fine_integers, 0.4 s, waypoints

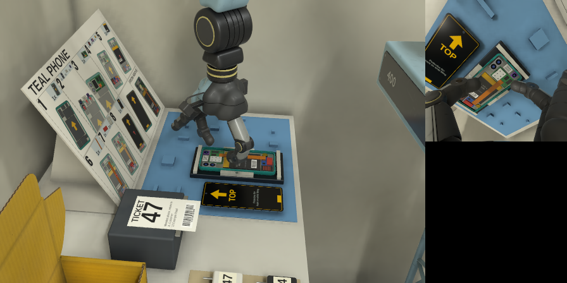R 437 -220 44, -1 0 -100, 60 -80 0, 54, tips 0 -40 160, 30 125 157, 0 37 161, -30 125 157. Camera 475 609 618, -2 -83 -55, -100 1 2
43677,-21959,4384,29770,9981,-130,5426,0,-4023,16006,3034,12461,15712,0,3733,16136,-3034,12451,15683

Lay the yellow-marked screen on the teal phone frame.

42424,-21405,4768,25316,18498,-192,5981,0,-4232,16606,3034,12498,15689,0,4133,16936,-3034,12466,15668
